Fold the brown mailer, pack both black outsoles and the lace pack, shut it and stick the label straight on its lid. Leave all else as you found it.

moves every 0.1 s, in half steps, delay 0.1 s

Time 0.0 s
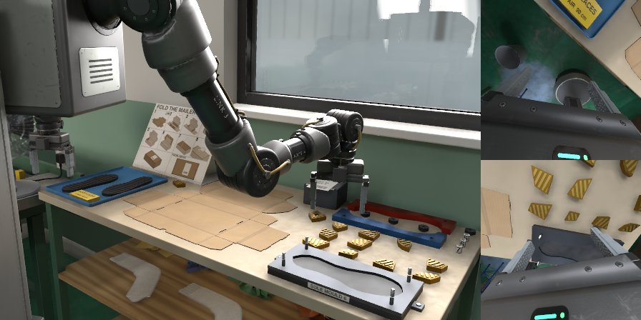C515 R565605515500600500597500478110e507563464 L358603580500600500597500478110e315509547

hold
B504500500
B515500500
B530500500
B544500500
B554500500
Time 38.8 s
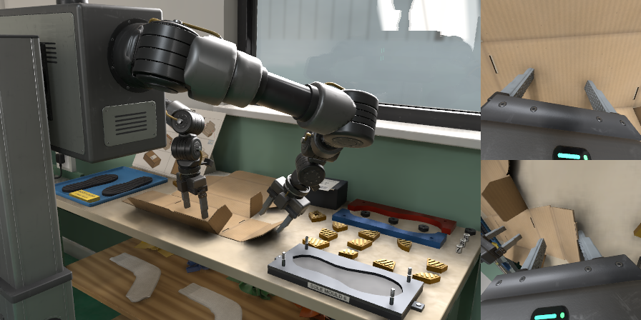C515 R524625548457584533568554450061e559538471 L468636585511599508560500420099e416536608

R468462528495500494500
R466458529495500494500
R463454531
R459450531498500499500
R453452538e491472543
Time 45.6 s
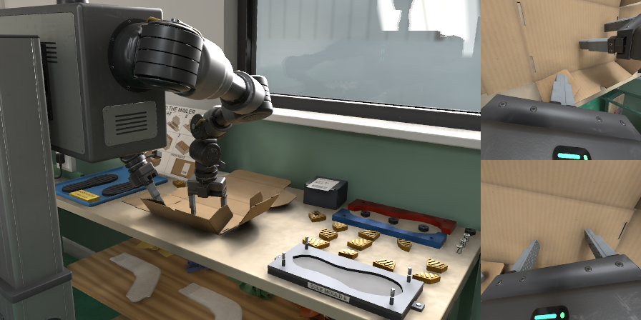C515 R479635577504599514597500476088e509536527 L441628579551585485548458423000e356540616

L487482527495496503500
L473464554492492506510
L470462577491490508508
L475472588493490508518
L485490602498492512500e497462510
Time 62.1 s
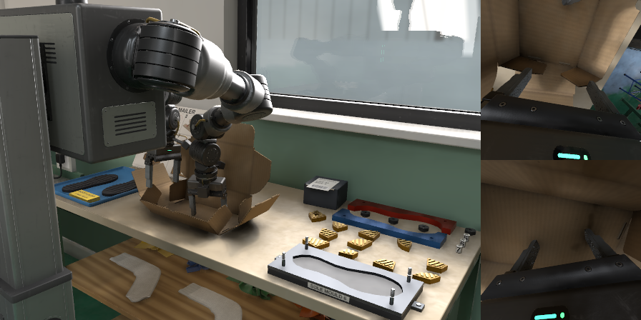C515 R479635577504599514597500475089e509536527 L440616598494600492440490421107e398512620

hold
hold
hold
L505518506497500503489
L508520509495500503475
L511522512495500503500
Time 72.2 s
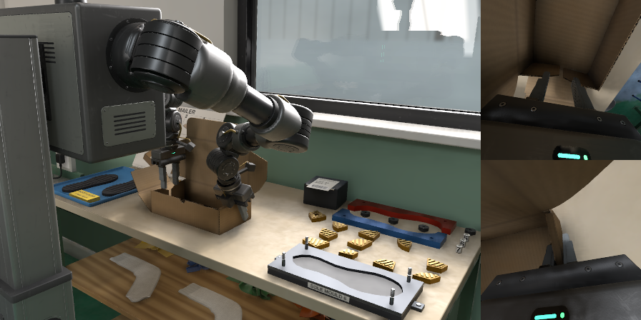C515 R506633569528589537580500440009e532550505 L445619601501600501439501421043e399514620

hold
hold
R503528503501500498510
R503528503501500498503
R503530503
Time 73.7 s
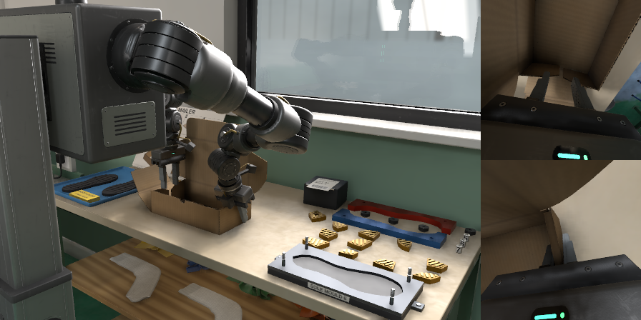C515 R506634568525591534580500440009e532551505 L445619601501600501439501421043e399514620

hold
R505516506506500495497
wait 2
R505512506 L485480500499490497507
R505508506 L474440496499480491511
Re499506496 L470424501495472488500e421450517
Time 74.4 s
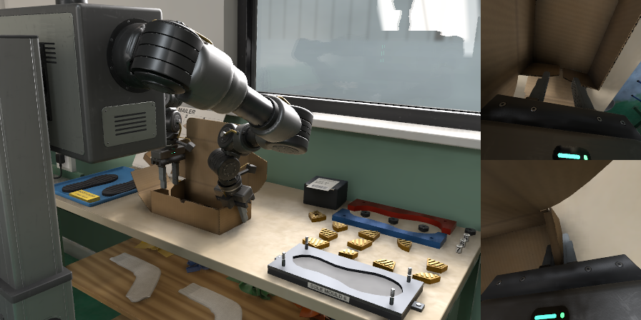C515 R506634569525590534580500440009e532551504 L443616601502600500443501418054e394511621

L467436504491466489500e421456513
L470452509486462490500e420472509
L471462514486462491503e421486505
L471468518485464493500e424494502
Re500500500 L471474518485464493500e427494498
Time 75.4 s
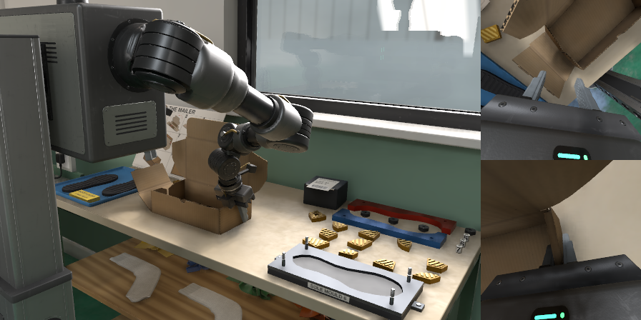C515 R506634569525590534580500440009e532550505 L429597608521597486501485401054e358504622

L482502532482464497493
L483506535482466497500
L483506535480466498496
L485506535480464498500
L485506535480464498495
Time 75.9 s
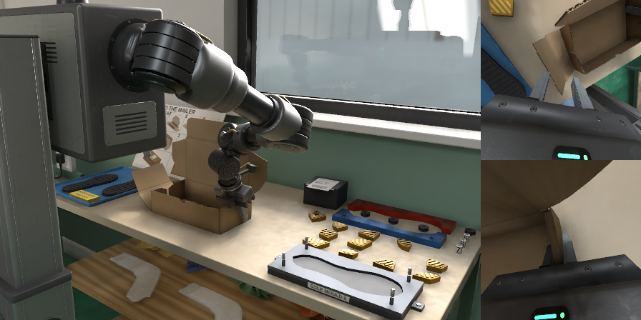C515 R506634569525590534580500440009e532550505 L424597617529593477530469410043e349508620

L484508537480464498500
L482510538482466497496e475508492
L480514538482466497500
L477518541480466496493
L471528546478466495500
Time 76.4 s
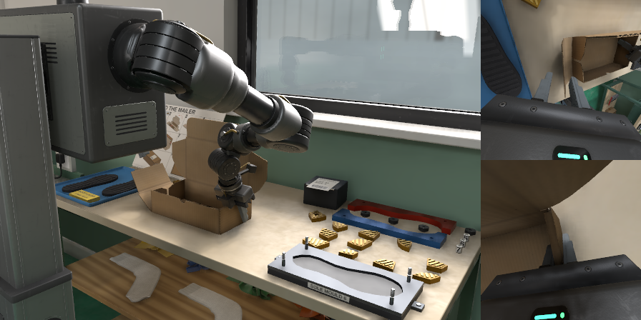C515 R506634569525590534580500440009e532550505 L419600626539588472555454430028e343511618

L464540549477470493495
L457562550482480490500
L457580543487490488500
L476590522491498489500
L497588503492500491500
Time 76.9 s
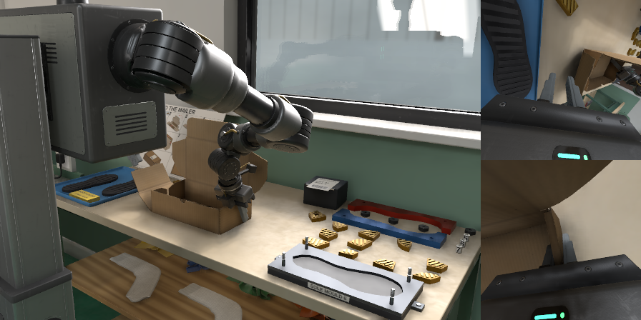C515 R506634569526590534580500440009e532550505 L410614637551579467562439450022e344522617

L508564494
L508534496499500496500
L504512501
hold
hold
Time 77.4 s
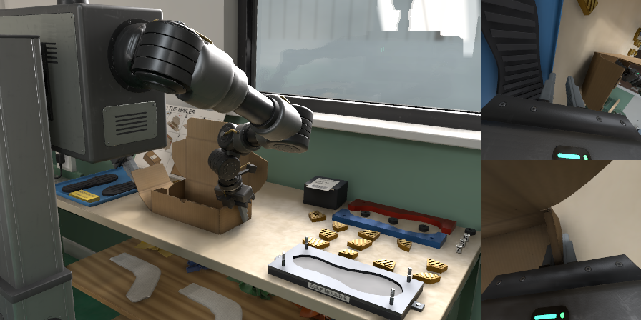C515 R506634569526590534580500440009e532550505 L410625637554576464558435451022e347529617

hold
hold
hold
L501498498
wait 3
L529502480499500502503e504494499
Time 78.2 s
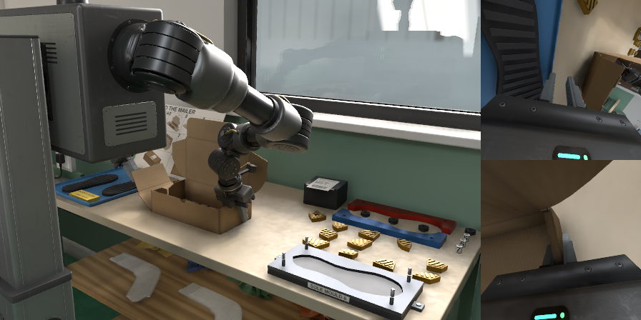C515 R506634569526590534580500440009e532550505 L410625636554576464559435451022e347528617

L555502458499498502517e506498502
L565494451e506498502
L557482457500500500526
L554464462
L554450460500500500516
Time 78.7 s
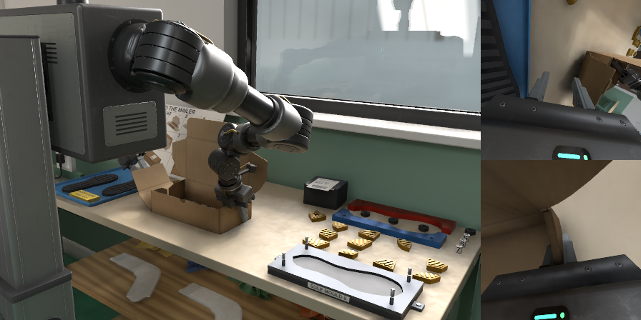C515 R506634569526590534580500440009e532550505 L422623627553577464559436451056e348527618

L557452459
L560462454
L565480451
L568492450e534504506
L562504454501500503500e543504509
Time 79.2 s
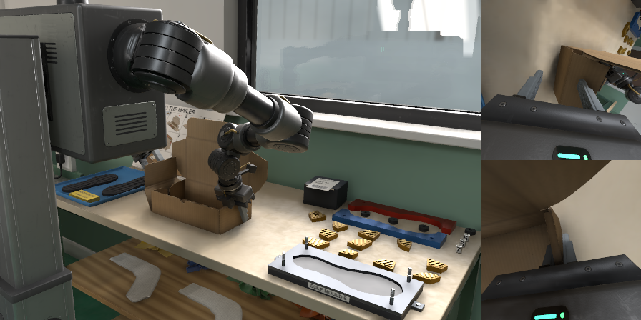C515 R506634569526590534580500440009e532550505 L437613616554577465560436451068e352525619

L554512462505500506500
L546518468509500511500
L541520471514500517496
L535520475518498524500
L526520483520498529488
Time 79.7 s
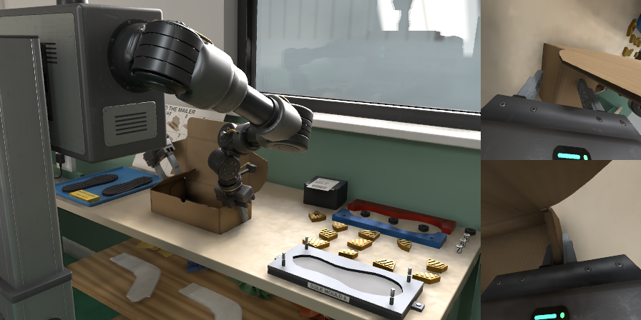C515 R506634569526590534580500440009e532550505 L449616607547584471565445447065e365526621

L516518490524498530500
L506518500527498529492
L501520504529498528500
L503524505532498527491e583490494
L501530509535496523500e583496490
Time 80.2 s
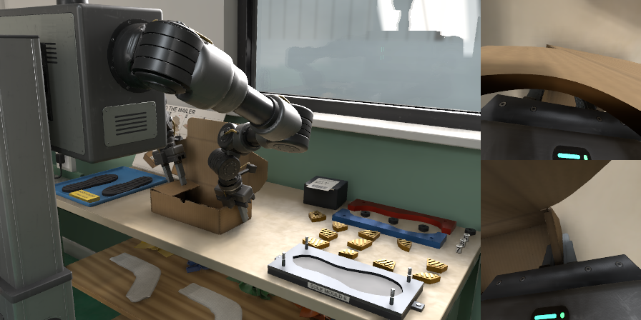C515 R506634569526590534580500440009e532550505 L451620605524597492576476440044e384523622

L505534510536496518500
L505538512536496505500
L504540514536496492500
L506540514535498482500
L506536514532498478485
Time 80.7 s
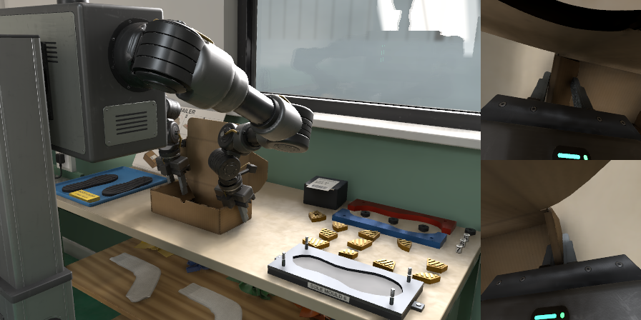C515 R506634569526590534580500440009e532550505 L453628608519595524580499440041e394529619

L500524513522500484500
L496508511511500493474
L492496512
L493492508
L493494508502500501500
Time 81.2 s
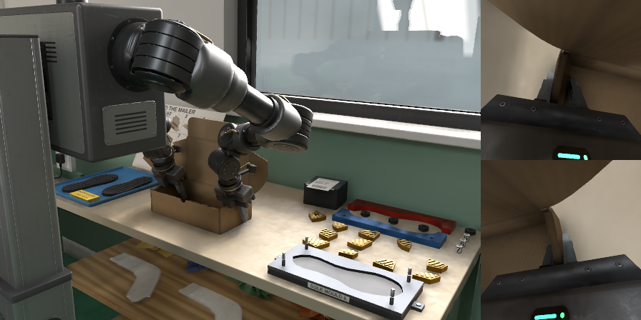C515 R506634569526590534580500440009e532550505 L452631610528589535580499440024e390533619

L494496506
L496500507
L496504505
L498514506
L496520505
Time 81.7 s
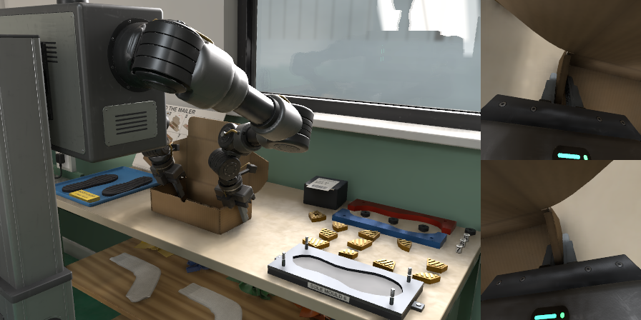C515 R506634569525590535580500440009e532550505 L451630610528589536580499440018e389533619

L496516505
L496514507501500503490
hold
hold
L494514506
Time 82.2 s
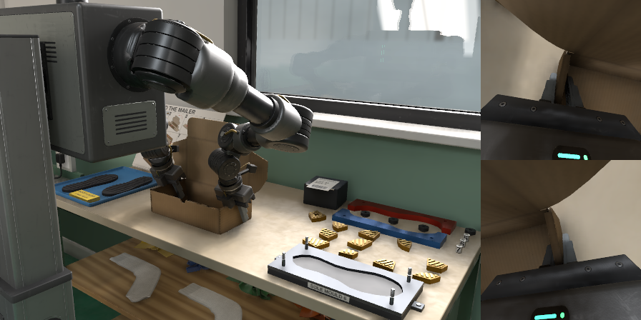C515 R506634569526590534580500440009e532550505 L451631611529589536580499440016e388533619

hold
L499512502
hold
L499512502499500502497
hold
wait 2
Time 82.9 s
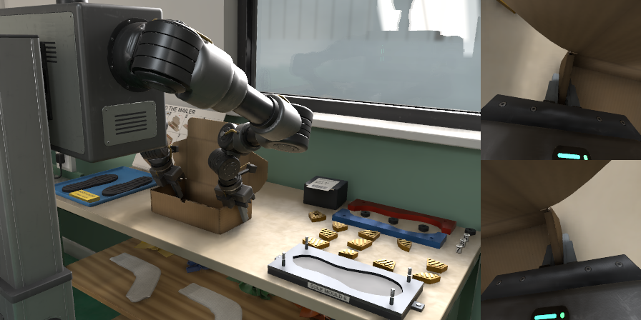C515 R506634569526590534580500440009e532550505 L451632611528589537580499440010e388534619

hold
L500514500499500502505
hold
L500510500
L501504503
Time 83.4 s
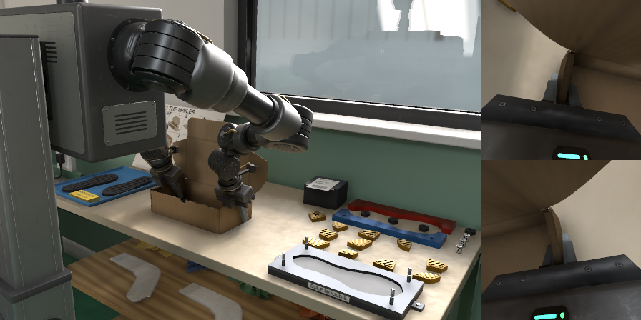C515 R506634569526590534580500440009e532550505 L451633611528589537580500440015e389534618

hold
L502502501
L502502501500500500493
hold
hold
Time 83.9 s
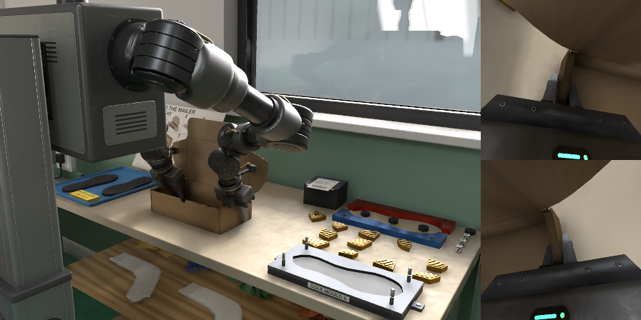C515 R506634569526590534580500440009e532550505 L451633611528589537580500440010e389534618

L500502500
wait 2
L500512500
L502520501
L500528500
L500532500
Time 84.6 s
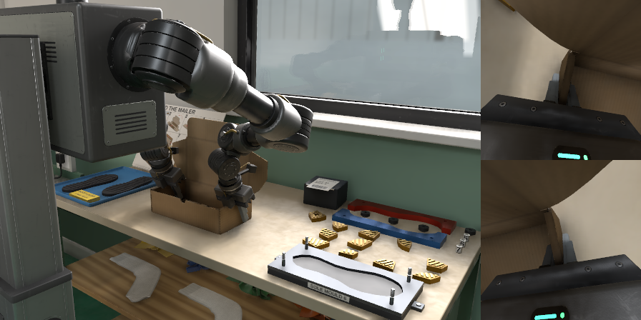C515 R506634569526590534580500440009e532550505 L451633611528589537580500440010e388535618

L500532500
hold
hold
L501528503501500498503
hold
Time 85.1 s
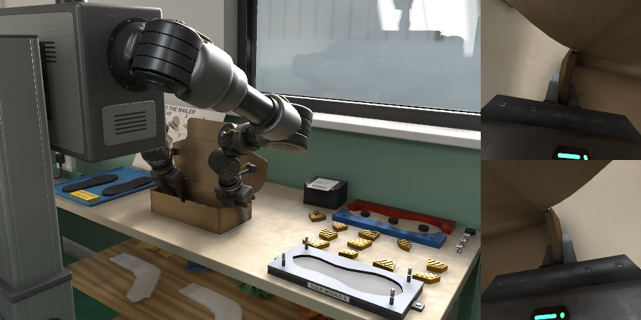C515 R506634569526590534580500440009e532550505 L450634611526590536580500440010e389535618

hold
L503530505
L503532505
L503532505
hold
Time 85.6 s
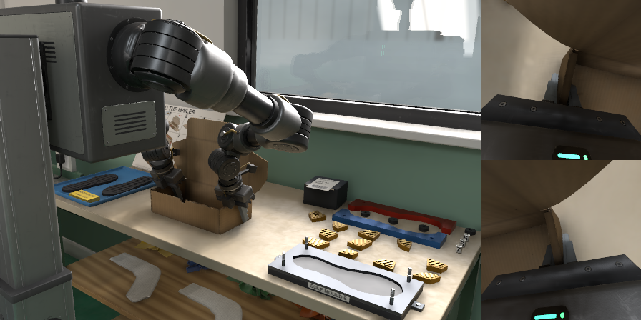C515 R506634569526590535580500440009e532550505 L450635611526591534580499440013e389535618

L502532507508500496500
L502530507
L502522507
L502516507508500496495
L503514505
L505514506
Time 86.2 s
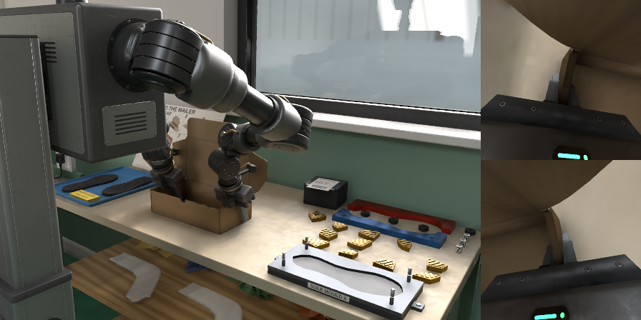C515 R506634569526590534580500440009e532550505 L450634611525591534580500440010e389535618

hold
L505514506506500495497
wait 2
R501506504 L505508506
R500506506506500495519 L505504506508500496519
R500504506 L505502506
hold
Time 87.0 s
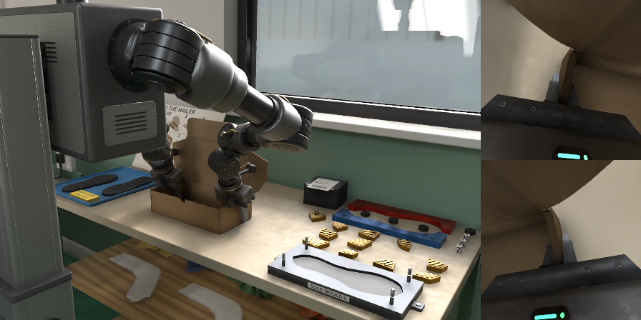C515 R506634569526590535580500440017e532550505 L450634611525591534580500440011e389535618

hold
R499504504500498500507 L502502501501502498507
R493482496489494507500 L496482492491504508500
R487456488477492512505 L488456484482508517504e515452511
R484442478470488516500e504448528 L484440478476514524500e519436512
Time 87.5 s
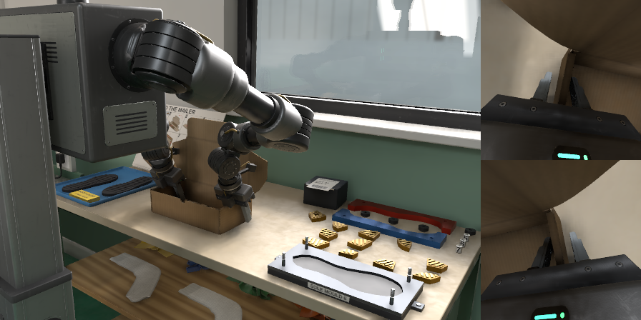C515 R506631569523592532581500442040e533547506 L450632610524592531579500438040e389531619

R481442473468482515503e506430533 L480440475475518526504e516438509
R479442473472476514500e509416530 L480444475478522525500e510446509
R480442475475470513500e511412526 L480444475481528519500e505450506
R484448478479466512500e512420516 L483448480483534516500
R487452481484464510505e512430510 L484454483486536512504
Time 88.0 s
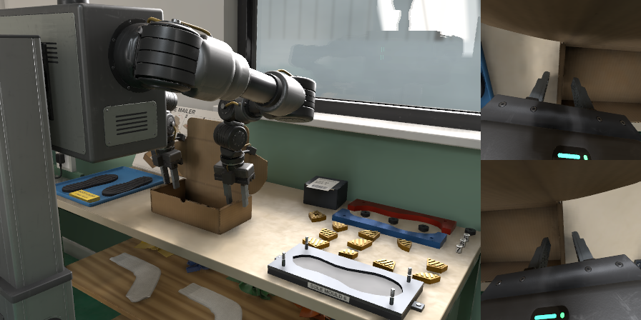C515 R501617563507599512591498459043e535528512 L445617604510599510565501424044e391518621

R492462485491462508500e512450502 L489462488489538507500
R495472490496462507500e514466494 L492472493493538502500
R498478493498462506500e513478492 L495478496496538499500
R498482493499466504500 L495484496496534499500
R499488497499476504500 L496488499498524499500
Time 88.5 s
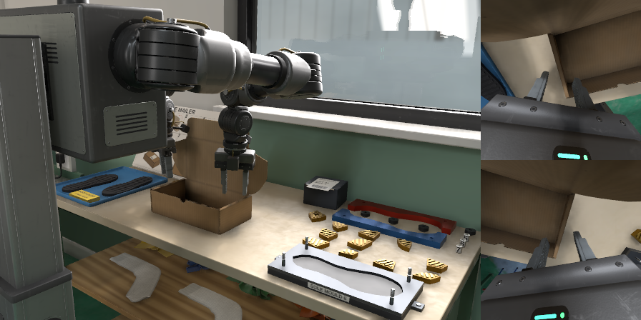C515 R500609560498600508600502491048e538520512 L443609602508600501537498407048e387512622

R501494498499488502500 L498494499498512499503
hold
hold
hold
hold
hold
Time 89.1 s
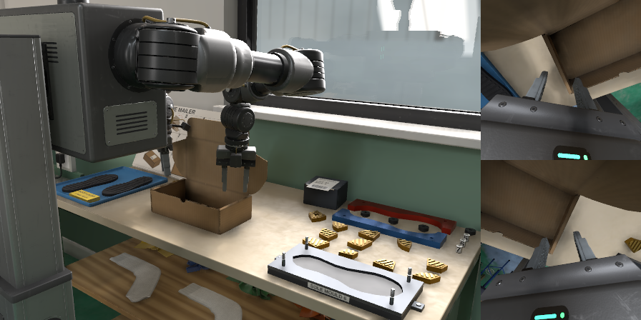C515 R500608559497600507600503499048e539519511 L443608602508600499529496404051e387511622

L500500500
hold
R499500497
L498500499
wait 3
R521492486507490511500 L464498520499486502515
R544484474515478519503 L429496541499472504529
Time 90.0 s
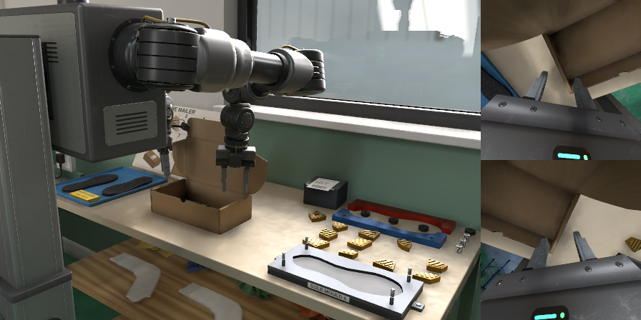C515 R499607559496600507600504500048e541519509 L442608602508600499530496405051e384511623

R558480468520474523500 L411496552499464504500
R553480472521472521500 L413496552499464504537e414490501
R550484480523472520500 L416500560501464504500
R549488490524472518503 L422504568501464504510
R547492498524474516500 L429508574499466504500
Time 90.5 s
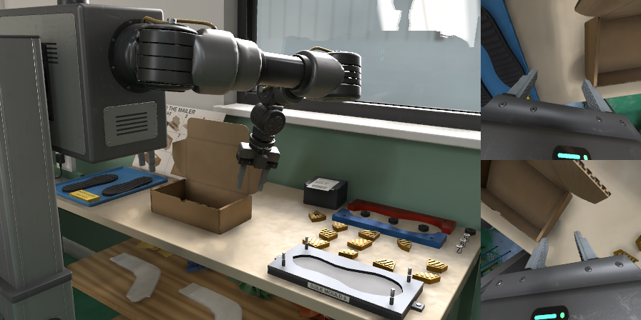C515 R513603552475594521595519525054e558520484 L421607616505600500558497418090e362510623

R546496502526474517503 L434510578499466504500
R545498503527474515500 L439514582499466504500
R544498507527474513500e514508456 L443518583501466504500e479502493
R543496511529476513500e510508468 L448530580501468504500
R543498517530476511503 L453546569501474504500
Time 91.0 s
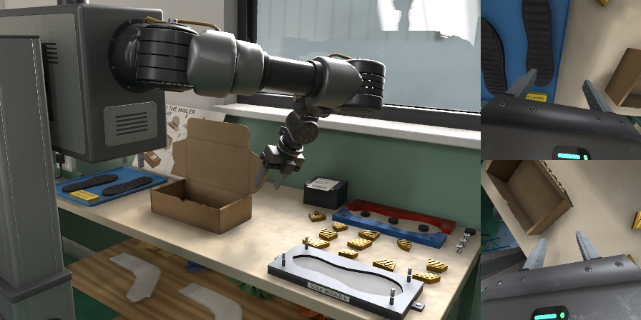C515 R524602554457584534583522551057e562523471 L405611636501600500579499439090e353511621

R542500526530476511500 L469566545499482502500
R541500538531476509500 L487574521
R540500548532478510500 L496558505
R541500557533478508500 L500532500502500501500
R540502561533478508500 L500510500
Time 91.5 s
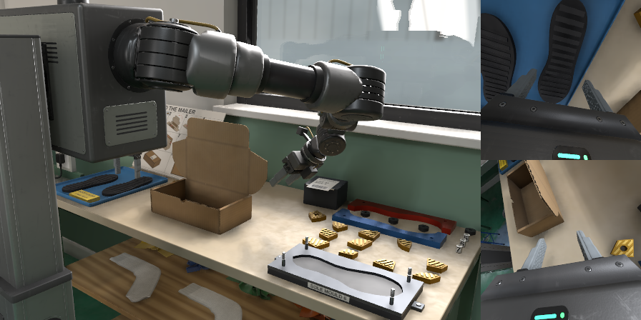C515 R535602562442568544569513572060e560527475 L399625644500600499585500448090e356519621

R536502559531480508500
R522502538522488505500 L500500500
hold
hold
hold
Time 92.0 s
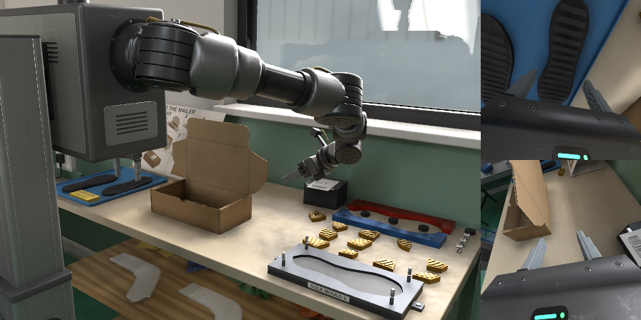C515 R540602572433557548559501581060e555531485 L399626645500600500585500448090e356519621

hold
hold
hold
R499500502
hold
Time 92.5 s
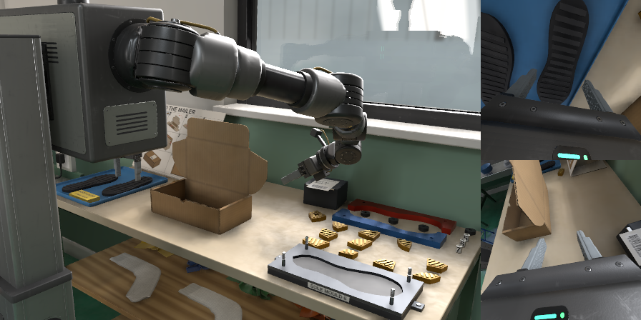C515 R540602572434557548560501580060e555531485 L399626644500600500585500448090e356519621

hold
R500500500
hold
hold
L496510507
L493518515
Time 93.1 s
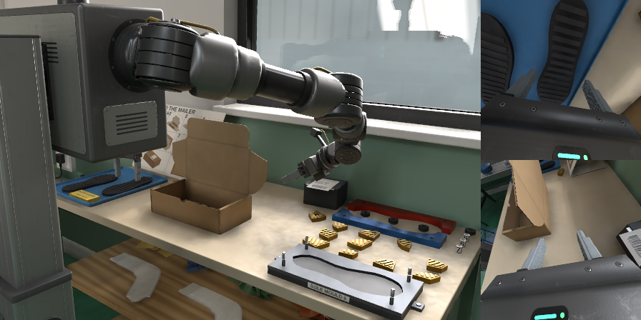C515 R540602572434557548560501580060e555531486 L399627645500600500585500448090e357520621

L495526511
L499526504
L500526500
L500524500
L498520499
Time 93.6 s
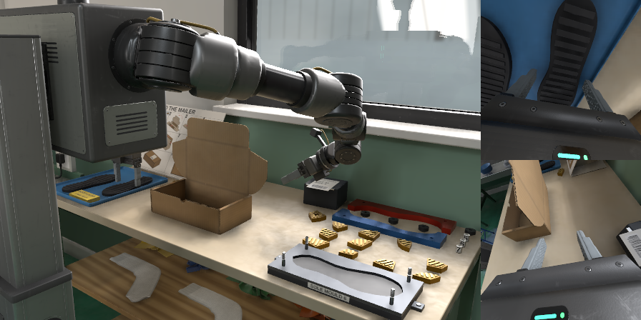C515 R540602572434557548560501580060e555531486 L398633646500600500585500448090e359524621

L500514500
hold
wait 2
L500500500500500500460
L500500500500500500460
L500500500500500500460
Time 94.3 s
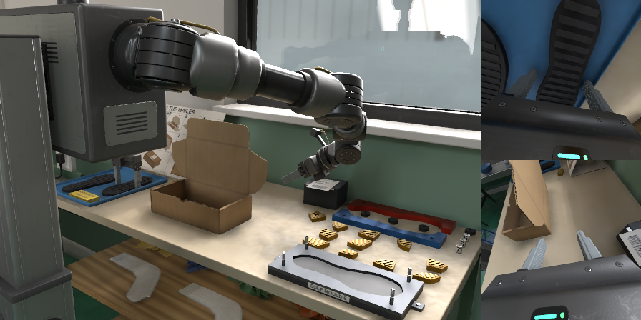C515 R540602572434557548560501580060e555531486 L398635646500600500585500448090e360525621

L500500500500500500463
hold
hold
hold
hold
hold
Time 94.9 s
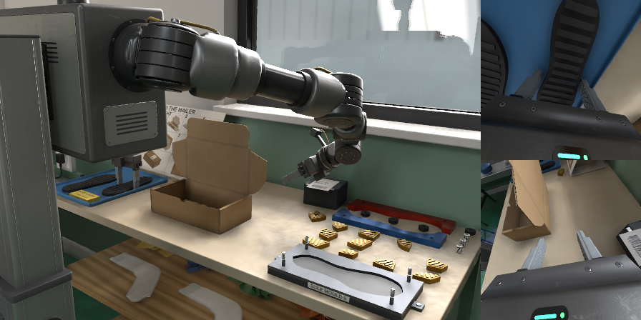C515 R540602572434557548560501580060e555531486 L398635646500600500585500448073e360525621

hold
L499460496500504500500
L500420494500508500500e475448505
L505396489500518500500e472434504
L508398480500528500500e475434501
L510420474500536500500e481452500
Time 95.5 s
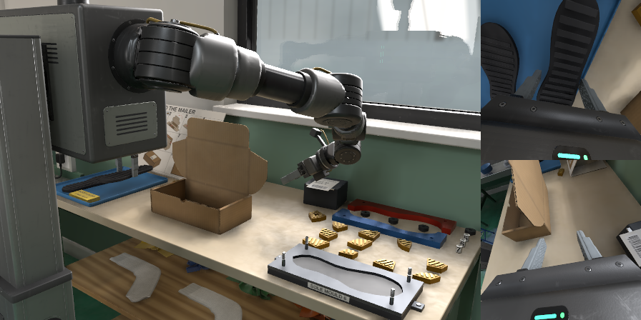C515 R540602572434557548560501580060e555531485 L399618644500600500579500438073e354514621

L510446474500540500500
L508470473497540501500
L510476476498540499500
L510482474500540500500
L510486474500540500500
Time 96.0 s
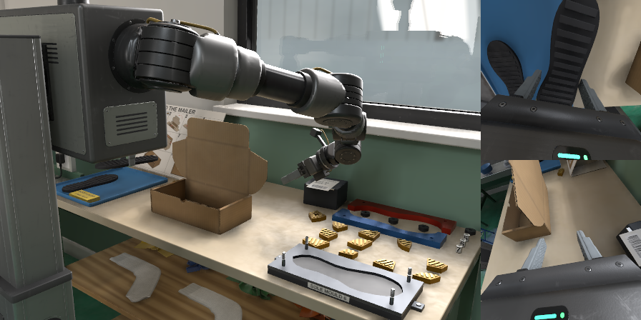C515 R540602572434557548560501580060e555531485 L402609638500600500553500415073e352508621

L510490474500538500500
L510494474500538500500
L510496474500540500500
L510496474500540500500
L510496474500538500500e508488502
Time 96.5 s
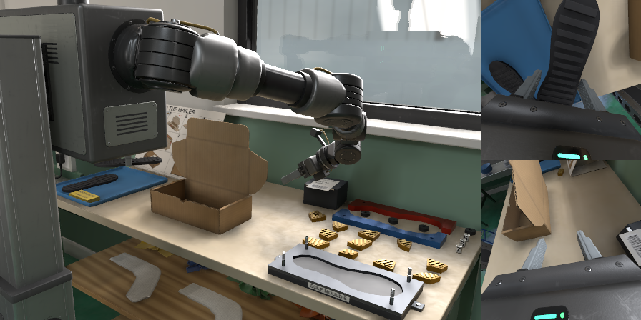C515 R540602572434557548560501580060e555531485 L404608631500600500520500402073e352507621

L510496474500538500500
L511498472500540500500
L511498472500540500500
L513498471500538500500
L515498471500538500500
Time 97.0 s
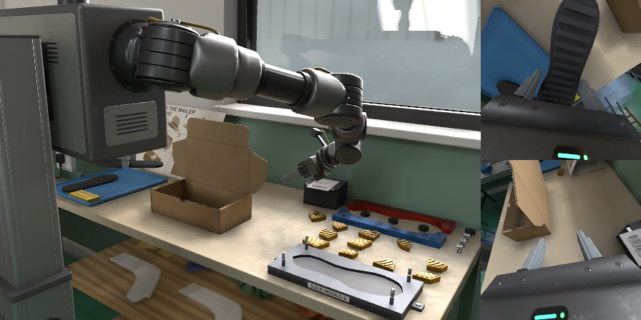C515 R540602572434557548560501580060e555531486 L407607624500600500486500401073e355506621

L520498469500540500500
L523498467500540500500
L528498463500538500500
L534498458500538500500e544492505
L551498449500536500500
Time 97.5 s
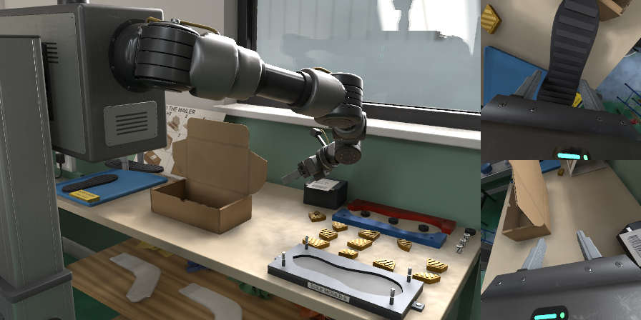C515 R540602572434557548560501580060e555531486 L413607616500600500453500412073e362506623

L568498442500532500500
L584502440500520500500
L594500441
L598500440e614502489
L596500440
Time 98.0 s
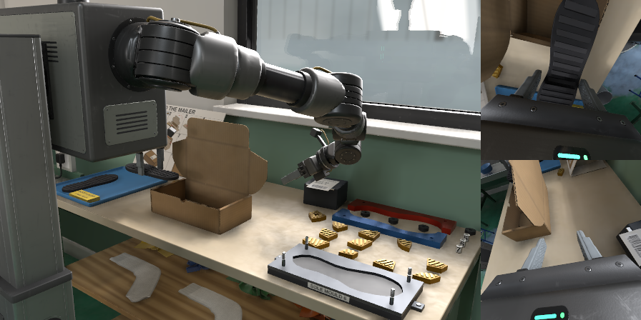C515 R541602572434557548560501580060e555531486 L434608601500600500440500420073e387507622

L596500440
L596500440
L596500442
L595502444e598508459
L586510447e591512457
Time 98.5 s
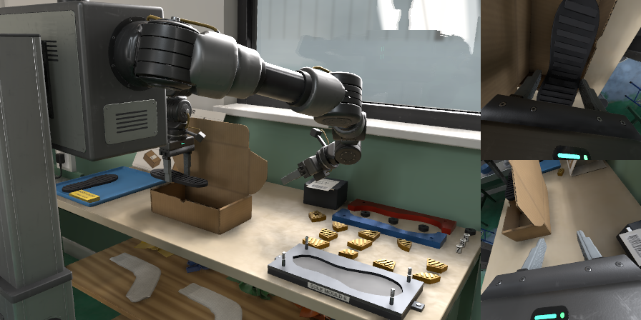C515 R540602572434557548560501580060e555531486 L459608586500600500440500420073e414509614

L570518457e571516461
L544514472e544514474
L521508486e526508485
L506502495
hold
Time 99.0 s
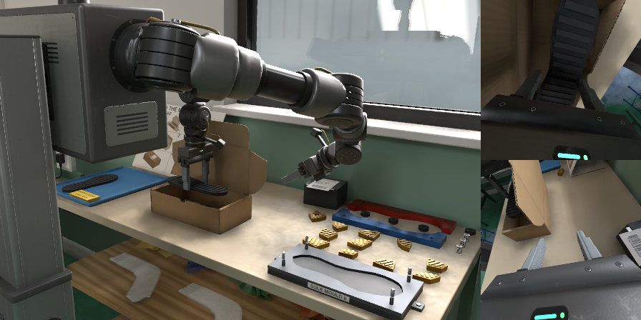C515 R540602572434557548560501580060e555531485 L469612579500600500440500420073e425512608

hold
hold
L499538502
L499578502
L498598499
